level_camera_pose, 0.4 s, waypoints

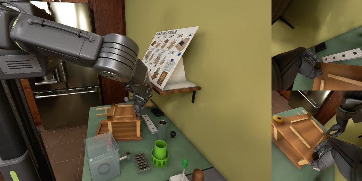R 5 394 639, 1 100 -9, -15 9 98, 20, tips 13 24 104, 20 56 105, 5 56 105, -8 34 53, -18 33 49. L 2 393 798, -6 100 -6, -73 -9 -68, 19, tips 13 -24 104, 20 -56 105, 5 -57 105, -8 -34 53, -18 -33 49. Base. Camera 549, -1 36 93, 100 2 0
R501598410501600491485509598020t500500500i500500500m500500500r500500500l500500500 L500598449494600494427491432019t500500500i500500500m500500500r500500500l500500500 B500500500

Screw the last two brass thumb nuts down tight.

R501598410497600491527509596004t502518494i499489497m500492497r500500497l501501498 L501598449491600500400491503004t501483494i499510497m500509497r500500497l501500498
